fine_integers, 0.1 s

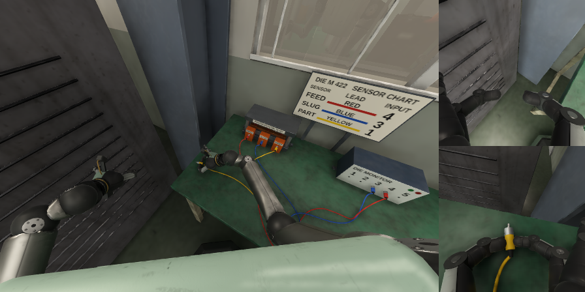R 595 60 6, 37 67 -65, 92 -38 13, 9, tips 0 -17 128, 23 101 130, 0 9 130, -23 101 131. L 476 370 167, 75 6 -66, 0 -100 -9, 31, tips 0 25 129, 23 -102 129, 0 -24 131, -23 -103 129. Base. Camera 128 -5 719, 63 -6 -77, -9 -100 0
59525,5971,584,-20871,-14852,-10704,869,0,-1708,12799,2303,10139,13013,0,931,13036,-2303,10066,13090,47589,37030,16717,-27920,519,-12588,3148,0,2542,12888,2303,-10227,12929,0,-2375,13094,-2303,-10269,12900,0,0,0

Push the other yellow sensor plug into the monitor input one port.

59486,5863,89,-20869,-14852,-10641,0,0,92,11699,2303,9622,13446,0,-1869,10736,-2303,9466,13590,47603,37008,16722,-27909,530,-12582,3166,0,2532,12893,2303,-10220,12936,0,-2391,13094,-2303,-10309,12861,12,-7,0
